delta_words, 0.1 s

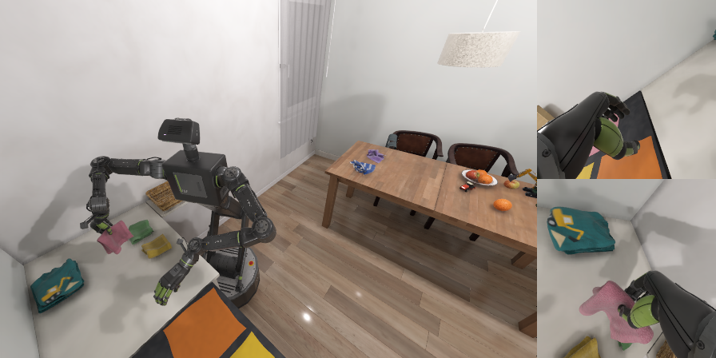R -875 822 705, 19 98 7, -98 18 10, 6, tips 18 40 122, 21 61 125, 4 60 125, -13 56 122, -28 58 109. L -446 855 404, -26 91 -33, 55 42 72, 52, tips 15 -14 124, 21 -80 125, 4 -81 125, -13 -81 122, -27 -83 109. Base. Camera 1774, -2 58 81, 100 4 0

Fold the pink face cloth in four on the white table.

R left 28 up 4 away 39 ccw 7 tipright 2 close 6t500515494i500489497m500496499r500499499l500499500 L right 0 open 1t500500500i500500500m500500500r500500500l500501500 B500500500
